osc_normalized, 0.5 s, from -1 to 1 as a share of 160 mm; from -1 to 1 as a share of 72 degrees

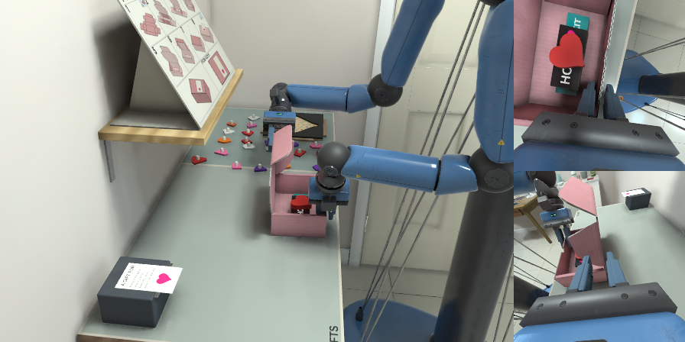R 455 -140 136, 3 93 -38, 100 -3 1, 28. L 326 53 41, 0 -42 -91, -100 1 0, 20. Base. Camera 443 1093 704, 5 -88 -47, -100 -6 1

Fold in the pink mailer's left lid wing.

[-0.544, 0.089, -0.174, -0.282, 0.009, -0.002, 0.57, 0.108, 0.317, 0.349, -0.036, -0.003, 0.001, -0.18, 0.000, 0.000, 0.000]
